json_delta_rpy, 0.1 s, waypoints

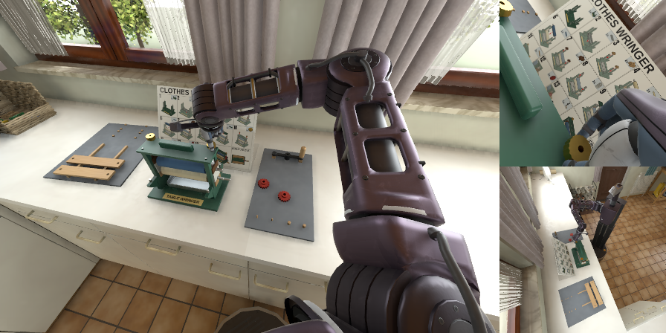R 561 -138 208, 0 1 -100, 97 -23 -1, 12, tips 12 22 104, 13 55 105, 6 37 55, -8 33 50, -18 33 45. Base. Head -28 46. Camera 123 -42 561, 61 -32 -72, -47 -88 0

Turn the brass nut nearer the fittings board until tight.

{"arm": {"position": {"x": 0.3, "y": 0.1, "z": 0.6}, "rotation": {"roll": -0.5, "pitch": 0.2, "yaw": -30.0}, "grip": 0.00, "thumb": {"thumb_x": 3.0, "thumb_y": 14.0, "thumb_z": -4.0}, "index": {"index_x": 2.0, "index_y": -13.0, "index_z": -4.0}, "middle": {"middle_x": -0.1, "middle_y": 0.0, "middle_z": -0.5}, "ring": {"ring_x": 0.0, "ring_y": 0.0, "ring_z": -1.4}, "little": {"little_x": 0.0, "little_y": 0.0, "little_z": -1.5}}, "base": {"forward": 0.3, "left": 0.4, "turn_left": 0.0}, "head": {"pan": 0.2, "tilt": 0.0}}
